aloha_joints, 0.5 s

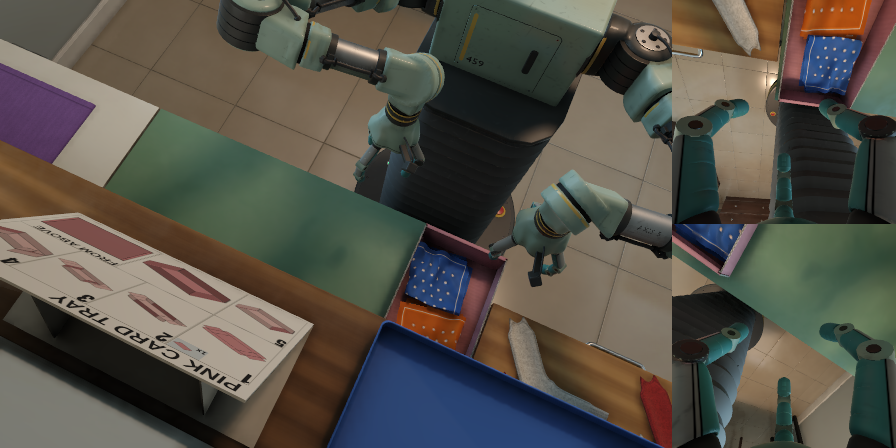R joints 111 30 -102 141 -116 100 -21, 340 -128 211, 15 -9 -98, 14 -98 11, 90, tips 0 -53 147, 46 27 146, -46 27 147. L joints 94 44 -83 123 142 -119 -110, 388 181 216, -8 -1 -100, 64 -77 -4, 89, tips 0 53 147, 45 -26 147, -45 -26 147. Torso joints 349. Base. Camera 883 7 1191, -36 -15 -92, -44 90 3
[1.647, 0.771, -1.452, 2.151, 2.487, -2.074, -1.916, 0.63, 0.000, 0.053, 0.147, 0.045, -0.026, 0.147, -0.045, -0.026, 0.147, 1.944, 0.529, -1.774, 2.454, -2.031, 1.747, -0.370, 0.63, 0.000, -0.053, 0.147, 0.046, 0.027, 0.146, -0.046, 0.027, 0.147, 0.349, 0.000, 0.000, 0.000]

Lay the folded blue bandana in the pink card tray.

[1.716, 0.981, -1.452, 2.355, 2.548, -2.067, -1.856, 0.63, 0.000, 0.053, 0.147, 0.046, -0.027, 0.147, -0.046, -0.027, 0.147, 1.988, 0.782, -1.785, 2.503, -1.977, 1.771, -0.423, 0.64, 0.000, -0.054, 0.147, 0.046, 0.027, 0.146, -0.046, 0.027, 0.146, 0.349, 0.000, 0.000, 0.000]
